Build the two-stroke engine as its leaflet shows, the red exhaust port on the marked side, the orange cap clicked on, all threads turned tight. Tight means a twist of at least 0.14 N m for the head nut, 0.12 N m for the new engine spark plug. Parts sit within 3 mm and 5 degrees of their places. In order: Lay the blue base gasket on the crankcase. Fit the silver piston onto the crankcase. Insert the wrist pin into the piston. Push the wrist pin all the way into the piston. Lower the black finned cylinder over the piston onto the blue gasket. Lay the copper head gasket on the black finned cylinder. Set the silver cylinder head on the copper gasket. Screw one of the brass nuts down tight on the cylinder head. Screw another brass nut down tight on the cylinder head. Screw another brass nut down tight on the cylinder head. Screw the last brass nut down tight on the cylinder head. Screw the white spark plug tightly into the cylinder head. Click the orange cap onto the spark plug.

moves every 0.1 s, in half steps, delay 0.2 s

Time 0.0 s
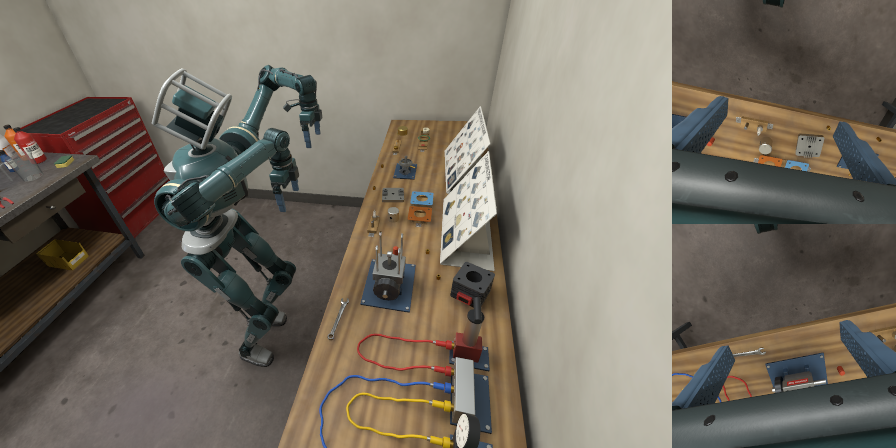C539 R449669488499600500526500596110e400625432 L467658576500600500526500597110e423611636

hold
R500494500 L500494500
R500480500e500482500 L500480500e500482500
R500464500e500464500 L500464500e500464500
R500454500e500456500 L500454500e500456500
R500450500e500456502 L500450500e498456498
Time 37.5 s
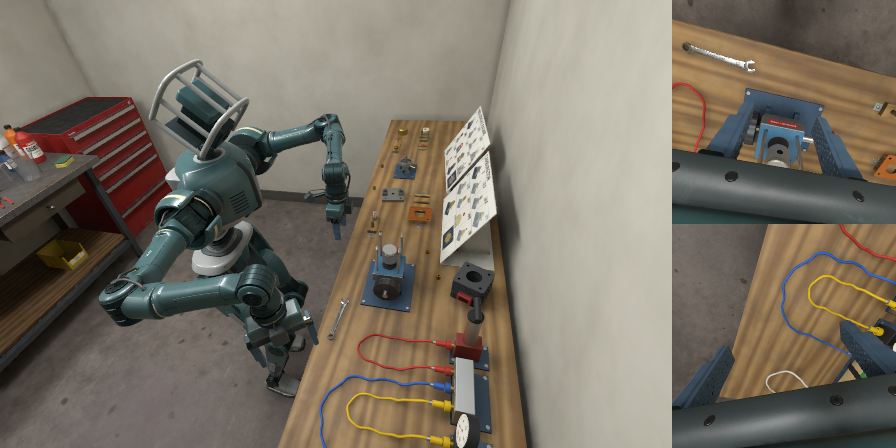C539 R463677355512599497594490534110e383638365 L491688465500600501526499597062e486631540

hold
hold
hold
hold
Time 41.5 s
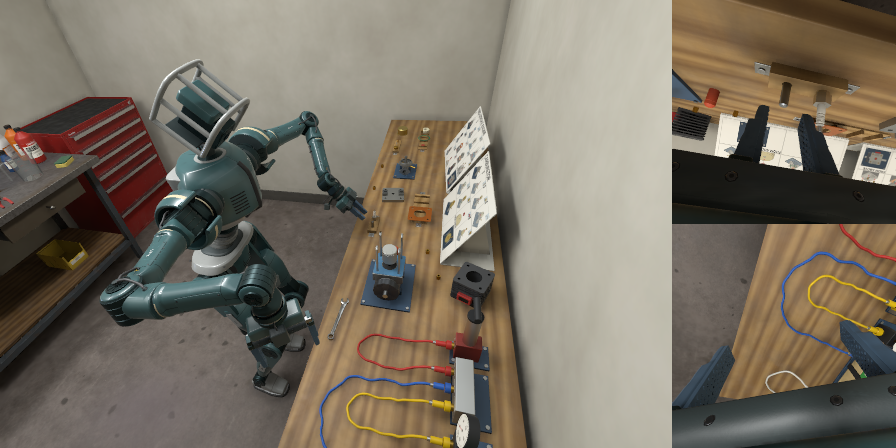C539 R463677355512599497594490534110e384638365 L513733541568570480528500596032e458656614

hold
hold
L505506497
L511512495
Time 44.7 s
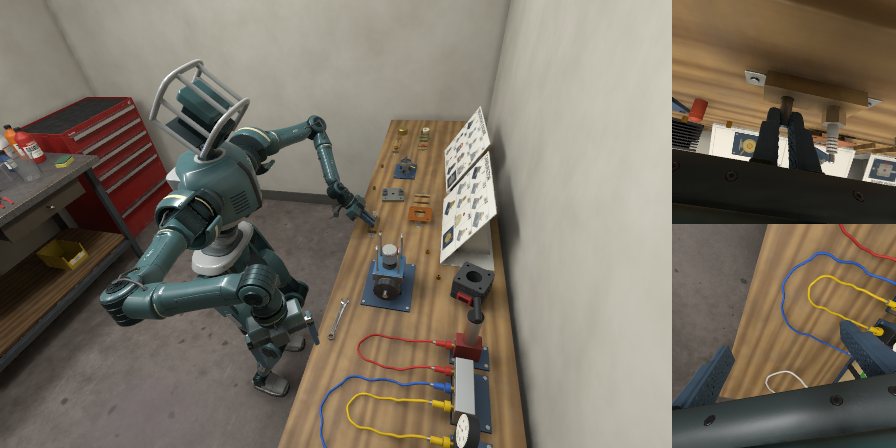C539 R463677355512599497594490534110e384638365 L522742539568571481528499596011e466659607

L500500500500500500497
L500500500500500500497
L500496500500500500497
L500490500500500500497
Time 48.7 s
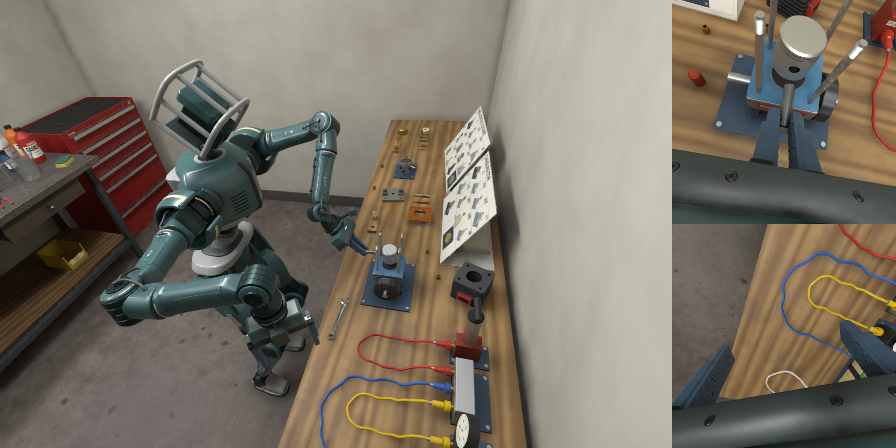C539 R463677355512599497594490534110e384638365 L510713466568571482474500404010e483625532

hold
hold
L502500499e506510507
L507500496499502498500e509518510
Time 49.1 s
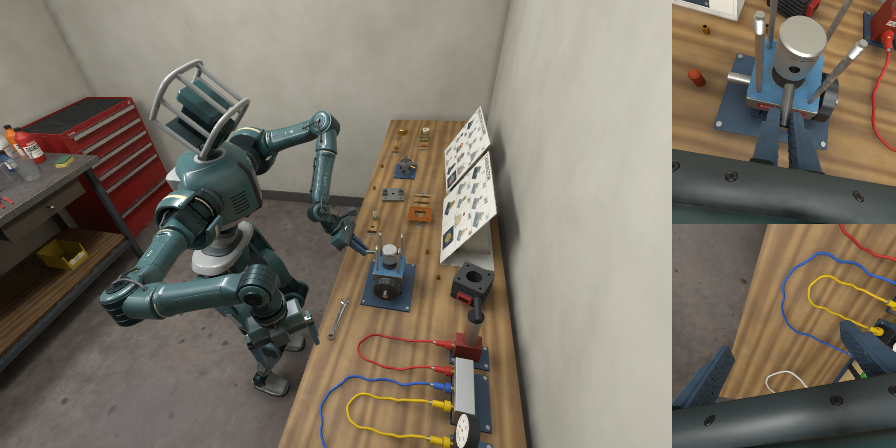C539 R463677355512599497594490534110e384638365 L510713466568571482474500404010e483625532

L511500495e506514509
L513500494e506514507
L513498494e505514503
L512500497e502506501
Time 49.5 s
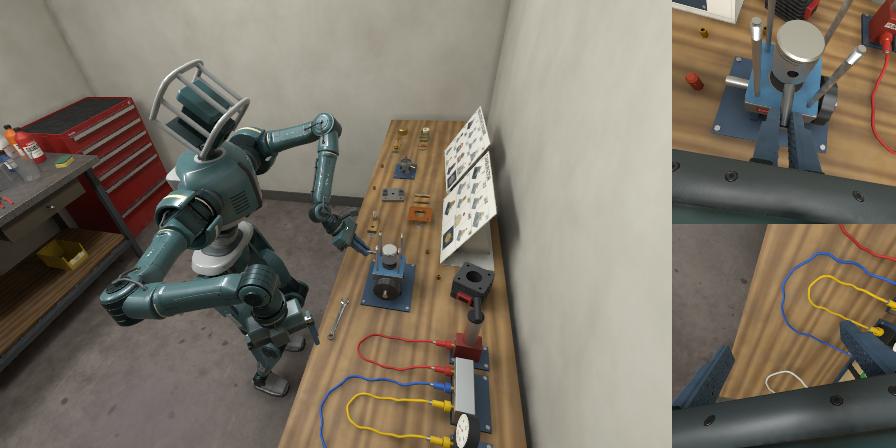C539 R463677355512599497594490534110e384638365 L512713465569570481473500404010e484628534

L510500497
L510500497
L510500499
L510500499
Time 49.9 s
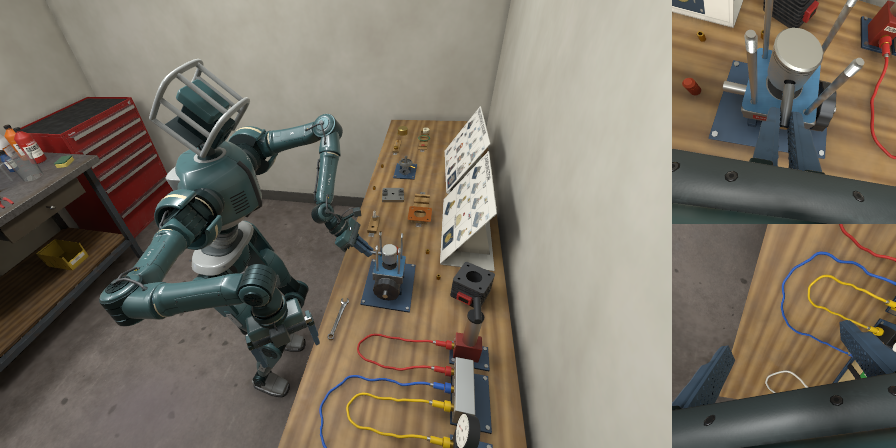C539 R463677355512599497594490534110e384638365 L515713464569570481473500404010e485630535

L510500497
L512500497
L512500497
L514500496
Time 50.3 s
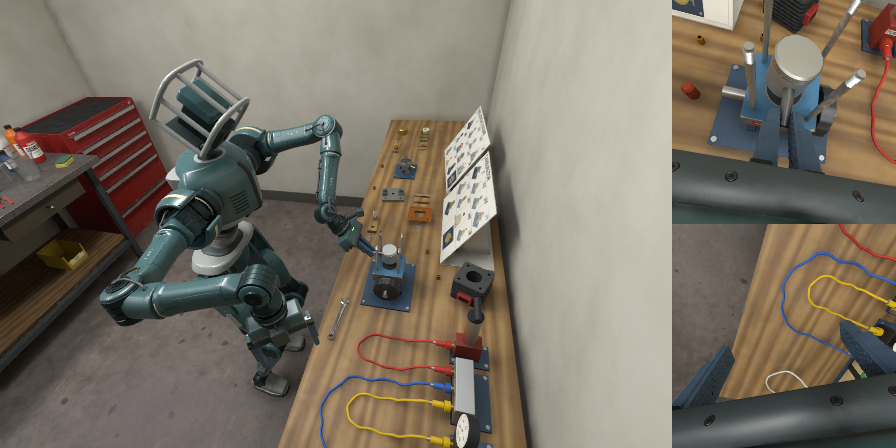C539 R463677355512599497594490534110e384638365 L517713464569570481473500404010e485630535

L514500496
L514500496
L510500497
L508500498
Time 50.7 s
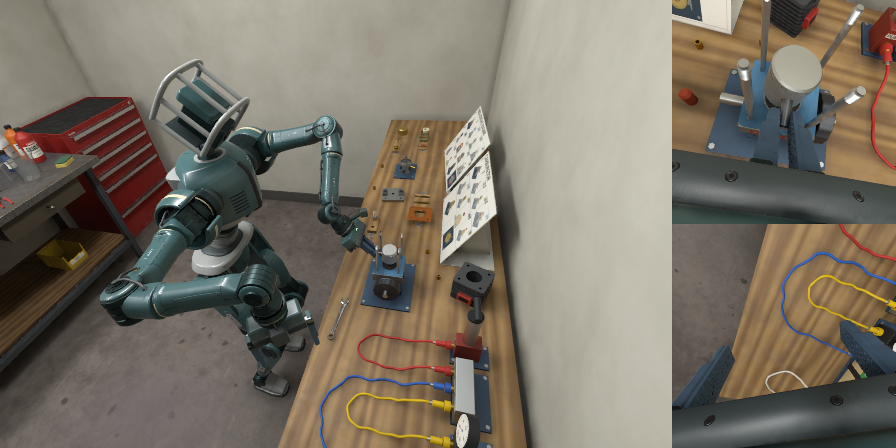C539 R463677355512599497594490534110e384638365 L520713463569570481473500404010e485630535

hold
hold
hold
hold
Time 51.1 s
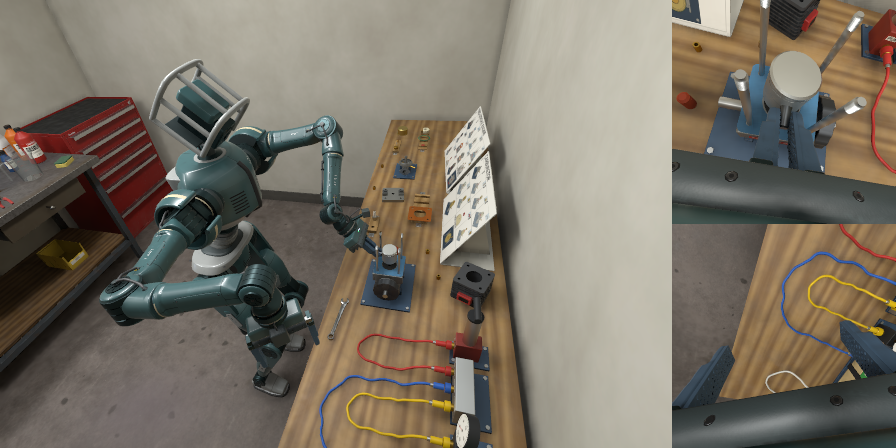C539 R463677355512599497594490534110e384638365 L521713463569570481473500404010e485631534

hold
L500500500500500500510
hold
hold
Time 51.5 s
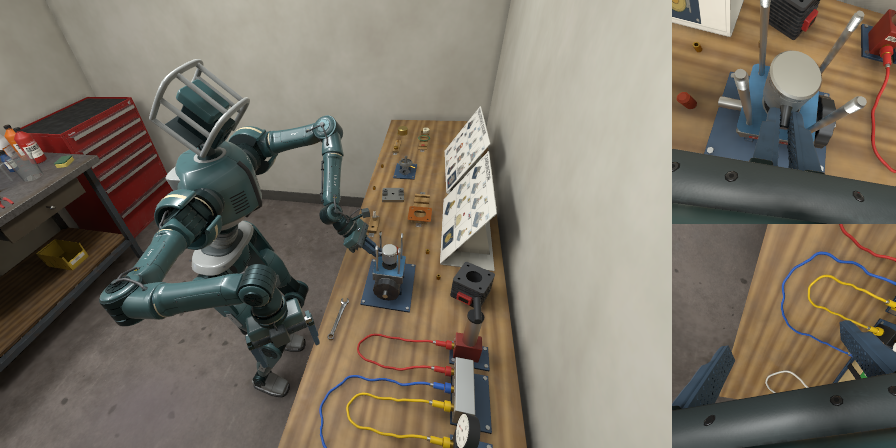C539 R463677355512599497594490534110e384638365 L521713463569570481473500404010e485631534

hold
L498500501
L492500502
L486500504
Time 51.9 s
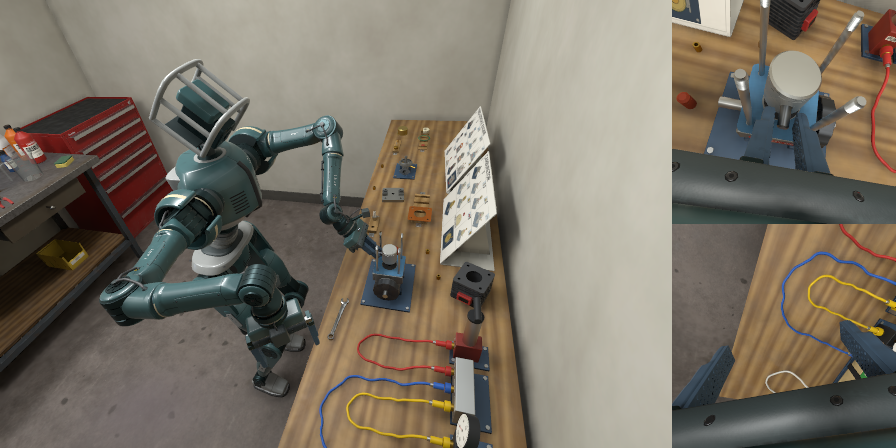C539 R463677355512599497594490534110e384638365 L521714463569570481473500404020e485631534

L479502506
L475502507
L479502506
L485502504
